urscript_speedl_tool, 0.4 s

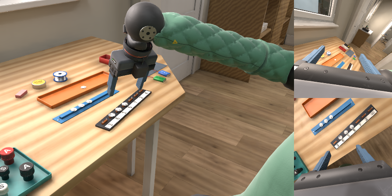R -41 350 701, -21 93 30, 83 1 56, 80. L -248 78 641, 6 22 97, 99 -13 -4, 110. Camera 481, 2 48 88, 100 -5 0

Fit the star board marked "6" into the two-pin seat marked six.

speedl(in_tool([-0.005, 0.003, -0.014, 0.00, 0.00, 0.00]), a=5) # right
rq_move(69) # right
speedl(in_tool([0.000, 0.000, 0.000, 0.00, 0.00, 0.00]), a=5) # left
rq_move(0) # left
